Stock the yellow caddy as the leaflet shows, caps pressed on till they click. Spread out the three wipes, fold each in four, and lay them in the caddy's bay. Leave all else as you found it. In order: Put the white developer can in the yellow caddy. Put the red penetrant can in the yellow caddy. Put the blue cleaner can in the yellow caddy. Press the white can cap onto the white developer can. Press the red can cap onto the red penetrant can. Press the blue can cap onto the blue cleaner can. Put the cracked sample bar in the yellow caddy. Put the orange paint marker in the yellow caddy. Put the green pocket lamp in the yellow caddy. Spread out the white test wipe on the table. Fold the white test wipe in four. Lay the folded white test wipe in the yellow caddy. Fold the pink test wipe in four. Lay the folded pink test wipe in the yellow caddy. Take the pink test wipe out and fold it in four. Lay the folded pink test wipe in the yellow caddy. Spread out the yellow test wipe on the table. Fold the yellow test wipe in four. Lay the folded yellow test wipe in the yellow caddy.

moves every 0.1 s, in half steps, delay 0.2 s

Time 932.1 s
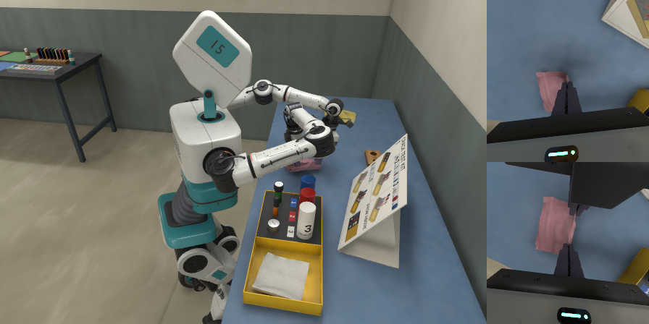C535 R557711552512599503518500402002e559636477 L579711555485599498519501402003e520639585

R488464505500492500500 L486464513500492500500
R485462503500492500500 L482460511500490500500
R483460502500490500500 L481460509499492502500
R483458502499490502500e490474501 L481458512499492502500
R483458502499490502500 L481458512500490500500
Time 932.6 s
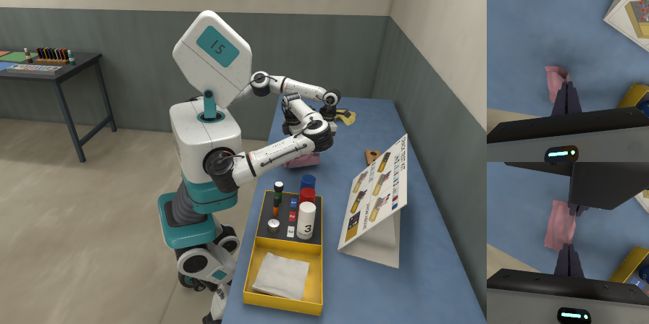C535 R554701554512599503525500403002e557631477 L576701558485599496525500403003e516631590

R484458504500490500500 L480458511500490500500
R485458503500490500500 L480458511500490500500
R484458500500490500500 L481458512502490501500
R483458502500490500500 L481458512501490503500
R483460502499492502500 L482460511499490502500
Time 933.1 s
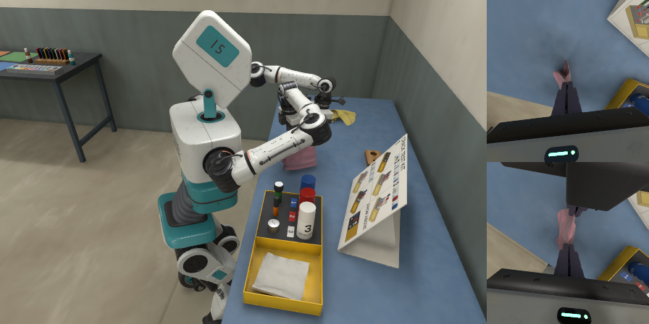C535 R549689554511599504534500406002e554625477 L571689562486599495533500406003e511622596

R485464503499492502500 L483464509500492500500
R487470502498492499500 L486468508500494500500
R491480499 L490478506500494500500
R496490500500498500500 L495488504
hold
